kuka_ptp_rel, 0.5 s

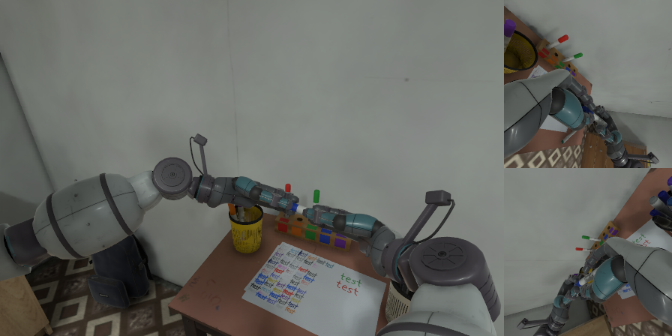R joints 15 23 -7 94 86 -62 50, 620 -125 251, -10 99 0, 81 8 -58, 29, tips 21 34 153, 34 83 154, 9 83 154. L joints 12 13 -20 103 56 -43 74, 617 -56 252, 12 -99 0, -82 -10 57, 6, tips 21 -43 153, 33 -67 154, 9 -72 154. Torso joints 561. Base. Camera 182 -328 595, 68 58 -45, 64 -77 -2

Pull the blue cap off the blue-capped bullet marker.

R: GRIP(15.0)
R: SET_thumb({thumb_x 0.4, thumb_y 6.3, thumb_z 0.0})
R: SET_index({index_x 0.0, index_y -8.7, index_z 0.2})
R: SET_middle({middle_x 0.0, middle_y -8.6, middle_z 0.0})
L: GRIP(0.0)
